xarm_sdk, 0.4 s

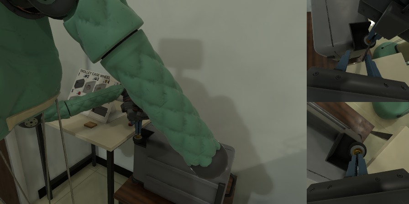R 578 -212 53, -1 -2 -100, -59 80 -1, 5. L 652 -171 66, -37 -52 -77, -82 57 1, 42. Base. Camera -261 -534 559, 90 27 -35, 31 -95 7
right.set_servo_cartesian([578.4, -212.3, 53.0, -179.5, -0.8, -143.6])
right.set_gripper_position(35)
left.set_servo_cartesian([651.5, -171.0, 66.0, 179.4, -39.8, -124.5])
left.set_gripper_position(324)
base.move(0.0, 0.0, 0.0)

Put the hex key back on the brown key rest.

right.set_servo_cartesian([577.2, -211.6, 52.6, -180.1, -0.9, -134.7])
right.set_gripper_position(0)
left.set_servo_cartesian([639.5, -160.2, 68.1, 180.0, -40.0, -124.1])
left.set_gripper_position(307)
